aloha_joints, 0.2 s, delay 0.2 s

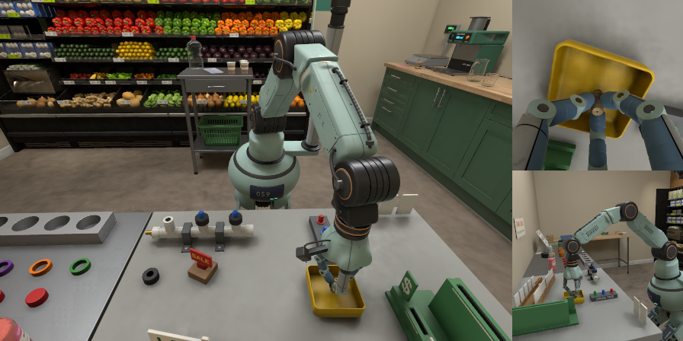R joints -9 32 78 -2 58 -154, 556 91 39, 1 0 -100, -96 27 -1, 9, tips 0 -12 146, 10 6 146, -11 6 146. Torso joints 163. Base. Camera 857 -96 499, -85 5 -52, 6 100 1
[-0.160, 0.561, 1.362, -0.036, 1.020, -2.693, 0.06, 0.000, -0.012, 0.146, 0.010, 0.006, 0.146, -0.011, 0.006, 0.146, 0.163, 0.000, 0.000, 0.000]

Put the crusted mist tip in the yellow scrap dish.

[-0.162, 0.533, 1.345, -0.036, 1.065, -2.692, 0.18, 0.000, -0.023, 0.147, 0.020, 0.012, 0.147, -0.021, 0.012, 0.146, 0.163, 0.000, 0.000, 0.000]
